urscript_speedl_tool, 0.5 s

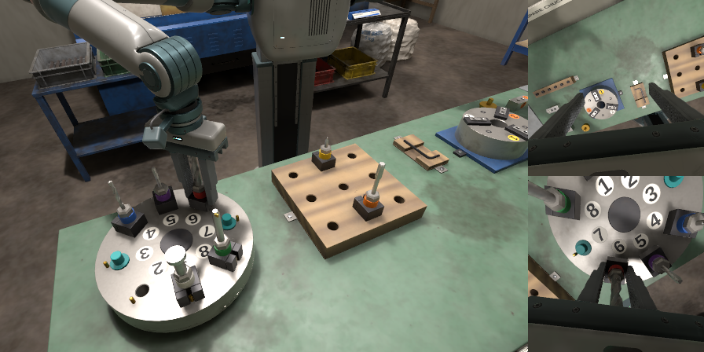R -140 425 419, 0 100 0, -93 0 36, 40. L 549 166 512, 0 100 0, -98 0 -19, 128. Camera 481, -2 67 74, 100 3 0

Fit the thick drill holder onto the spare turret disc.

speedl(in_tool([-0.001, -0.002, 0.004, 0.00, 0.00, 0.00]), a=5) # right
rq_move(136) # right
speedl(in_tool([0.000, 0.000, 0.000, 0.00, 0.00, 0.00]), a=5) # left
rq_move(0) # left
